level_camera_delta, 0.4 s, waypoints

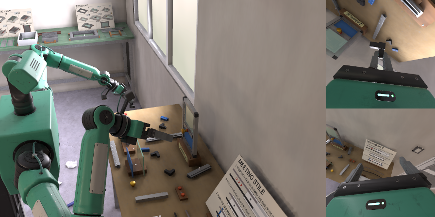R -25 618 905, 75 54 38, 61 -36 -70, 110. L -204 1003 1837, 67 74 3, -47 39 79, 14. Base. Camera 1253, 0 50 87, 100 1 0

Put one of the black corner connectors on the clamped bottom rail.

R499499501500500500500 L426640558543520498486 B500500500
